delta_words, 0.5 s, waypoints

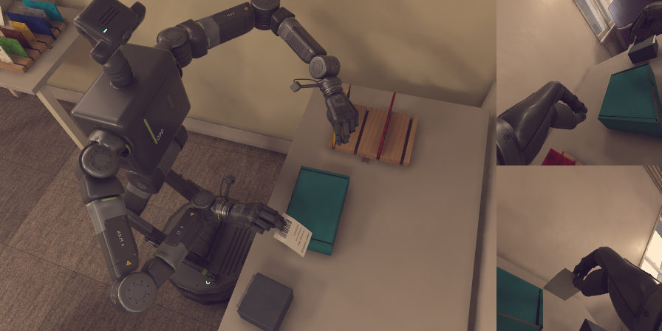R -40 1008 466, 81 47 -35, 43 -88 -18, 0, tips 15 41 123, 23 53 125, 6 52 125, -10 43 56, -22 41 51. L 153 995 727, 12 90 -42, -24 44 87, 0, tips 15 -41 124, 23 -50 126, 6 -50 125, -10 -41 61, -21 -40 55. Base. Camera 1174, -10 83 55, 99 12 0

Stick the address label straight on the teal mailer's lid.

R right 73 down 1 away 90 ccw 3 open 1t501510497i499494498m499494497r500500500l500500500 L right 1 away 1t500496499i500502500m500501499r500500500l500500500 B500500500
